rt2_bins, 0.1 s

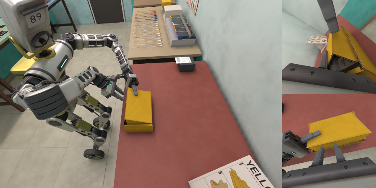R 413 -98 147, 58 -1 -81, 0 -100 0, 32. L 483 -61 111, 32 -94 -13, -36 1 -93, 9. Base. Camera 573 -571 731, -7 64 -77, 100 3 -7

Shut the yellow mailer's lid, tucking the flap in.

0 134 124 132 128 135 128 181 128 128 128 128 128 128 255 128 128 128
